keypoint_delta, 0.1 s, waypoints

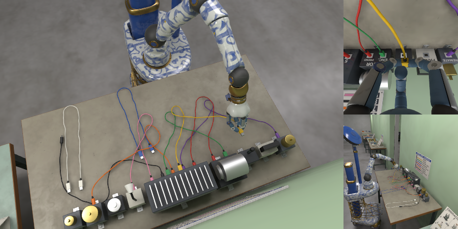R 309 978 357, 17 84 -52, 96 -27 -13, 15, tips 0 -4 144, 14 18 141, 18 -10 96. Base. Camera 1086, 2 92 40, 100 -2 0

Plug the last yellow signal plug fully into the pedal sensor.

R503515494513495496484504500t500515490i484479488m500500500 B500500501
